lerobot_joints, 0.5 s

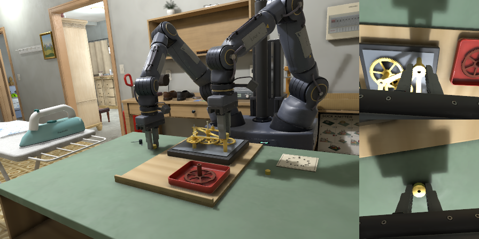R joints 17 30 12 101 -34 52 -71, 462 -284 15, 0 0 -100, 100 -7 0, 22. L joints -42 43 -22 85 -3 62 114, 482 16 92, 0 0 -100, 100 -4 0, 22. Torso joints 484. Base. Camera 1162 298 311, -82 -53 -22, -53 85 -8
{"right_j1.pos": 16.8, "right_j2.pos": 30.3, "right_j3.pos": 12.0, "right_j4.pos": 101.2, "right_j5.pos": -33.8, "right_j6.pos": 51.8, "right_j7.pos": -70.8, "right_grip.pos": 20, "left_j1.pos": -42.1, "left_j2.pos": 43.2, "left_j3.pos": -22.2, "left_j4.pos": 85.0, "left_j5.pos": -3.5, "left_j6.pos": 62.4, "left_j7.pos": 113.7, "left_grip.pos": 20, "t1.pos": 484.3, "forward.pos": 0.0, "left.pos": 0.0, "turn_left.pos": 0.0}

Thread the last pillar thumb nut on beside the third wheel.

{"right_j1.pos": 16.7, "right_j2.pos": 29.9, "right_j3.pos": 12.2, "right_j4.pos": 101.0, "right_j5.pos": -33.5, "right_j6.pos": 52.5, "right_j7.pos": -71.0, "right_grip.pos": 0, "left_j1.pos": -32.2, "left_j2.pos": 41.5, "left_j3.pos": -7.0, "left_j4.pos": 85.2, "left_j5.pos": -14.5, "left_j6.pos": 63.2, "left_j7.pos": 57.9, "left_grip.pos": 0, "t1.pos": 484.1, "forward.pos": -0.1, "left.pos": 0.2, "turn_left.pos": 0.0}
